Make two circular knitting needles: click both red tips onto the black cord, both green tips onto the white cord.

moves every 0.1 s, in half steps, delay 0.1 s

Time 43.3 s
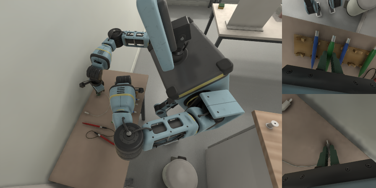C557 R412684371477597498437487576008e450624444 L470674346500600500480500402014e483606271

R508488498 L469446521518482497500
R516476498 L448470538524476497500
R523466500498502499500 L431490551527474499500
R530464516491504492500 L421504560527474499500
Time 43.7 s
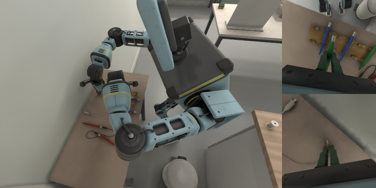C557 R415680370477597498437487576008e450623445 L462667352501599514494514401014e484605271

R533466536481508485500 L416508563527474501500e484530532
R539476564476512482500 L413510566526472503500
R544486581476512480500 L412510565526472505500
R551492583473512479500 L418512563527474507500
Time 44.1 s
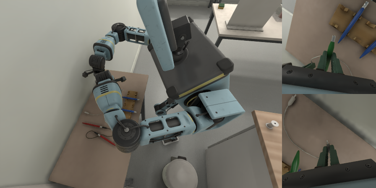C557 R423674380487598486442504581008e455622457 L444668366497595532513532406014e480612277

R556494573471512479500 L425512559527474509500
R563494555472514481500 L443512549527472509500
R568494535472514481500e570502576 L465514539526474509500e497520505
R572494511470514482500 L485516527517480508500
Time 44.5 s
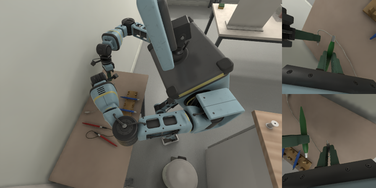C557 R435673394498594466452529583008e469625480 L430671377484586548528551419014e478620284

R571494492470514484500 L497514518510488505500
R559496481471512485500 L503512512
R541498476473510487500 L504508505
R519498478481508491500 L501504504502500499500
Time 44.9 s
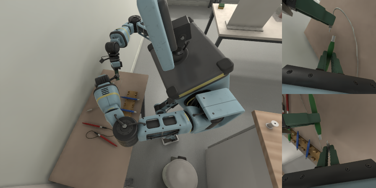C557 R449672392504583444465553577008e482626491 L430674381477582552532557424014e478622284

R505500480
R498500486498500499500
R498500492
R499500496
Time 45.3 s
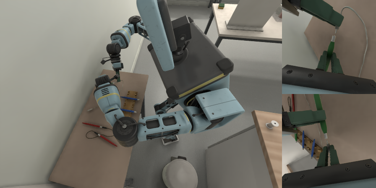C557 R450672389505581441468557575008e482627490 L429674381478582553532558425014e478622284

hold
hold
hold
hold
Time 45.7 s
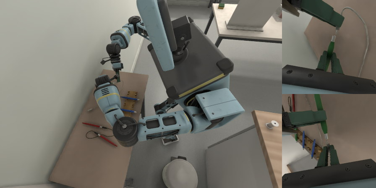C557 R450672389505581441468557575008e481627490 L429674381478582553532557425014e478622284

hold
hold
hold
hold
